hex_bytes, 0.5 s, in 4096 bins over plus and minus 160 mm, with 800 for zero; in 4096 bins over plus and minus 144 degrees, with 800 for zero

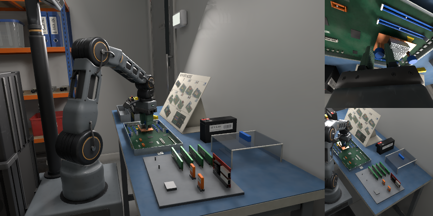R -85 297 1085, 0 100 1, -70 -1 72, 28. Base. Camera 362, -1 21 98, 100 3 0

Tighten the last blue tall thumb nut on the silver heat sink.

8027F98038018014AAB28800800800
